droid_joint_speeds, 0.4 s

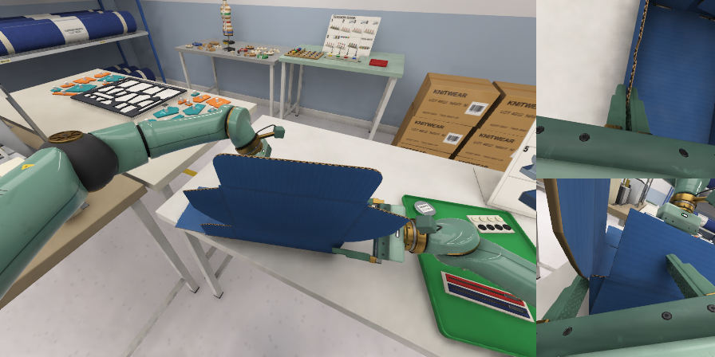R joints 46 59 -59 107 -42 44 -141, 462 -117 894, 15 98 -13, 83 -5 56, 101. L joints 94 21 -93 65 -91 75 -76, 611 45 862, -2 -50 -87, -100 4 0, 3. Torso joints 248. Base. Head 7 44. Camera 185 10 1286, 71 9 -69, 13 -99 0

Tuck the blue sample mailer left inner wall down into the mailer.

[0.76, -0.38, -0.50, -0.71, -0.58, 1.20, 0.20, 0.00, 0.00, 0.00, 0.00, 0.00, 0.00, 0.00, 0.00, 1.00, 0.000, 0.000, 0.000, 0.000, 0.00, 0.00]
